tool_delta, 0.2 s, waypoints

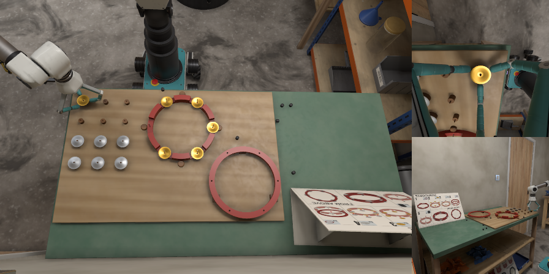R -405 1014 485, 0 100 0, 49 0 87, 46, tips 0 -29 169, 26 14 168, -26 15 169. Base. Camera 1020, 5 94 33, 100 -6 0

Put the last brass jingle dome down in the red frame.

R500500500500500500491t500506499i495498499m505498499
